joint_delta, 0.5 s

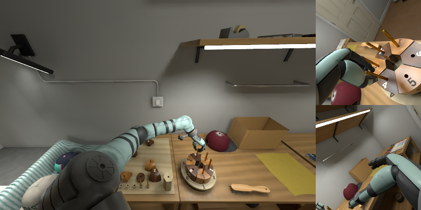R joints -33 25 9 127 120 -29 11, 321 -274 1075, 49 87 -2, 87 -49 6, 81, tips 13 -10 103, 18 89 104, 3 90 105. L joints 46 45 -41 70 112 -73 -37, 543 217 973, 6 -1 -100, -30 95 -3, 6, tips 13 -28 104, 18 -49 105, 4 -46 104. Torso joints 379. Base. Head 46 28. Camera 65 66 1538, 60 64 -48, 72 -69 -1

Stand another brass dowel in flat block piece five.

R499500500501500500500500t500500500i500500500 L493556510584531472542515t500506500i500492500m500490501 B500500500 E500500
